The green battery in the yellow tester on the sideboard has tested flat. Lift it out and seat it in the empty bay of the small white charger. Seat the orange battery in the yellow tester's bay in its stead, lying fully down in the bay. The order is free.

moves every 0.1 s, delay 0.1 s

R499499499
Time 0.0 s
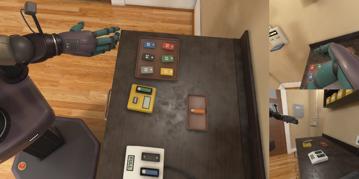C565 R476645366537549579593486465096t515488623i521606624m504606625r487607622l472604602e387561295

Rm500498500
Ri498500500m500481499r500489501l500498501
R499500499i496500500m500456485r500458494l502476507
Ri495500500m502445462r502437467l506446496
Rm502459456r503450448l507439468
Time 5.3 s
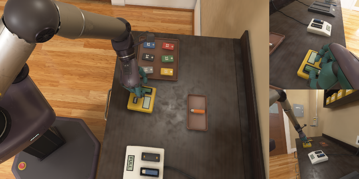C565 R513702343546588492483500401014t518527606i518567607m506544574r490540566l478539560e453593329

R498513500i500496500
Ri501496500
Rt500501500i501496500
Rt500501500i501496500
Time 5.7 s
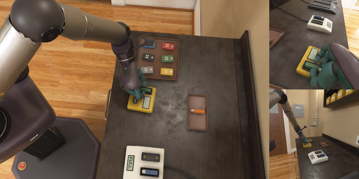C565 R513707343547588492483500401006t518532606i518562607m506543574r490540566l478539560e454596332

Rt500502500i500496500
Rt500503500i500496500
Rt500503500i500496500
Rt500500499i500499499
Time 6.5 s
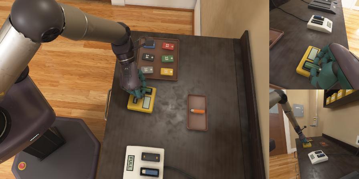C565 R513707343546588492484500401003t518533606i519558608m506544572r490540564l479539558e454596332

R499493499m500500497r500500497
R500486498m500500497l500500498
R500478495t500504498m500500497r500500497l500500498
R501474483500499500500
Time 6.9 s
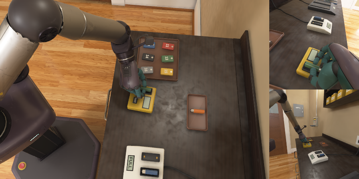C565 R513705343546588492484500401002t518533606i519558608m506544568r490540561l479539555e454595331

R502475466m500500497r500501498l500501498
R503481449500498500500
R504488436500497500500
R504494430500497500500m500501499r499501499l500501499
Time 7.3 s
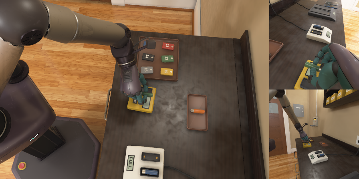C565 R514697331547588493485500401002t518533606i519558608m506544565r491541559l479540553e450587324

R504498428500496500500e492484471
R504499428500496500500e492487473
R504499428500497500500e493489474
R504500430500497500500e496492474
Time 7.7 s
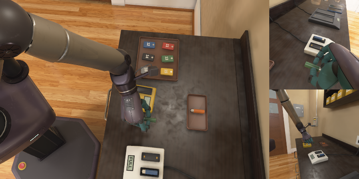C565 R515696307547588495490500401003t518534606i519558608m506545564r490542558l478541552e447581313

R504503433500497500500e499495476
R503508443
R502515459
R500516476500499500500
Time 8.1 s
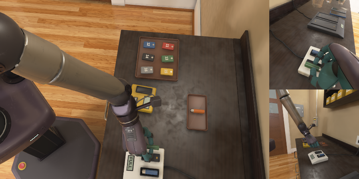C565 R517698285547588497493500400003t518534606i519558608m506545564r490542558l478541552e446579305

R499511489
hold
hold
hold
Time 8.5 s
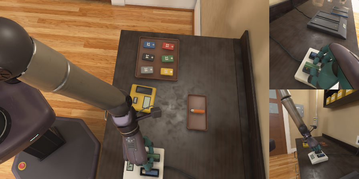C565 R517702281547588497494500400003t518534606i519558608m506545564r490542558l478541552e449581303

hold
R499506500500501499500
R498512500
R498514500499501499500
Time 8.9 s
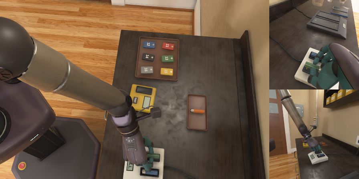C565 R517703281547588497493500400003t518534606i519558608m506545564r490542558l478541552e449581303

R498511500t500503499i500497499
R499506500t500501500i500499500
R499504500t500499500i500501500
R499501500t500496500i500503500
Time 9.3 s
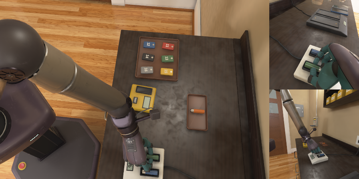C565 R517706281547588496493499400003t518533606i518558608m506545564r490542558l478541552e452584305

hold
hold
Rt500499500i500501500
hold
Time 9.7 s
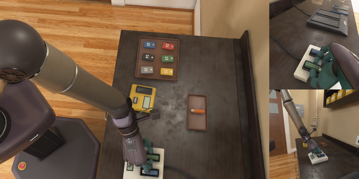C565 R517707281547588496493499400008t518530606i518561608m506545564r490542558l478541552e453585305

hold
hold
hold
R498491500
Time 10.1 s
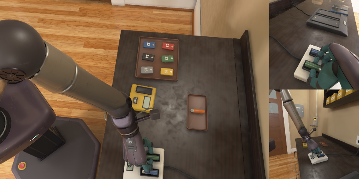C565 R517707281547588496493499400008t518530606i518561608m506545564r490542558l478541552e453585305

R500482502t499496500i499505500m500500502r500500501l500500501
R508475509t499497500m500499505r500499504
R518476519i499504500m500499507l501497503
R531482531501500500500m500499507l501498505
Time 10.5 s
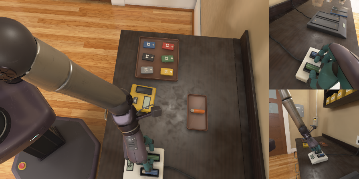C565 R519701282548588496493499400013t517527606i518566608m506544567r490541560l478541553e450582304

R539489540i500501500m500500505r500500502
R544495545r500500502e520521515
R545497547r500500502l500500502e523526518
R546498548500500500500m500500501r500500502e524529519
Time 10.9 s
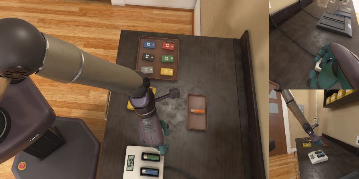C565 R530698293547588497493500400013t517527606i517567608m506543573r490541563l479539558e453585306

R546499547r500500502e525532518
R546499547r500500502l500500501e525536519
R545501546501500500500e525540520
R542505545e525544521
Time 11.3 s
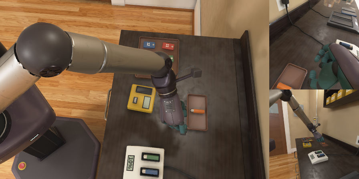C565 R546698309547588496492500400013t517527606i517567608m506543574r490541565l478539559e461595312

R538510539e522545521
R527517529500500500500
R517521517
R507517508
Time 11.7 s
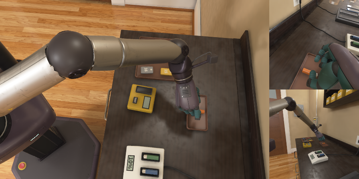C565 R561702324546589497492500400013t517527606i517567608m506543574r490541566l478539560e469610319

hold
hold
hold
R498505497
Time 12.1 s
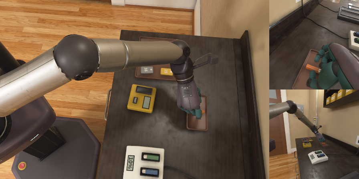C565 R562705325546589497492500400013t517527606i517567608m506543574r490541566l478539560e471615321

R498511495500499500500
R497516494
R498515496t500505501i500495500
R498512498
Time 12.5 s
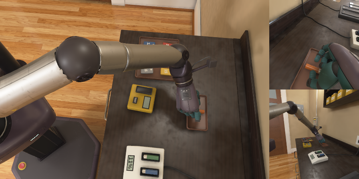C565 R562709324546589497493500400013t517527606i517567608m506543574r490541566l478539560e471616320

R498509499i501495500
Ri501495500
R498502500i501495500
R499500500t500502500i500495500
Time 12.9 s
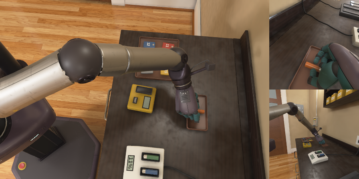C565 R562712323546589497493500400005t517532607i518560608m506543574r490541566l478539560e472618320

Rt500503500i500495500
Rt500504500i500497500
Rt501501498i501497498
Rt501503497i501496497m500500497r500500497l501501498
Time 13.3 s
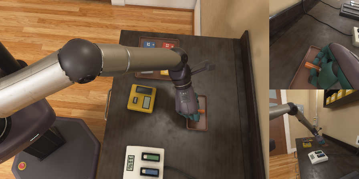C565 R562712323546589497493500400002t517533608i518558609m506543574r490541566l478539560e472618320

hold
Rt500505498i500495498m500500497r500500497l501501497
Ri501494497m500500497r500500497
Rm500500497l500500498
